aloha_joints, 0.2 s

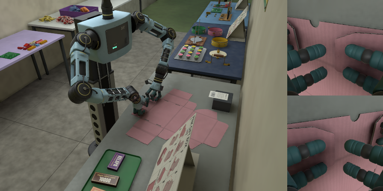R joints 44 46 -93 112 58 -40 -23, 307 -29 15, -1 54 -84, -1 84 54, 22, tips 19 -19 110, 19 19 109, -19 19 109, -19 -19 109. L joints 43 52 -93 114 61 -38 -28, 304 63 14, -1 -53 -85, -1 85 -53, 22, tips 19 19 109, 19 -19 109, -19 -19 109, -19 19 109. Torso joints 766. Base. Camera 1005 -967 919, -49 66 -57, 81 58 -3
[0.756, 0.907, -1.624, 1.987, 1.060, -0.670, -0.481, 0.19, 0.019, 0.019, 0.109, 0.019, -0.019, 0.109, -0.019, -0.019, 0.109, -0.019, 0.019, 0.109, 0.767, 0.799, -1.628, 1.949, 1.007, -0.698, -0.410, 0.19, 0.019, -0.019, 0.110, 0.019, 0.019, 0.109, -0.019, 0.019, 0.109, -0.019, -0.019, 0.109, 0.766, 0.000, 0.000, 0.000]

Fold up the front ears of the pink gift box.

[0.745, 0.899, -1.626, 1.965, 1.055, -0.648, -0.489, 0.22, 0.019, 0.022, 0.112, 0.019, -0.019, 0.109, -0.019, -0.019, 0.109, -0.019, 0.021, 0.111, 0.760, 0.786, -1.631, 1.926, 0.999, -0.690, -0.412, 0.22, 0.019, -0.022, 0.112, 0.019, 0.019, 0.109, -0.019, 0.019, 0.109, -0.019, -0.021, 0.111, 0.765, 0.000, 0.000, 0.000]
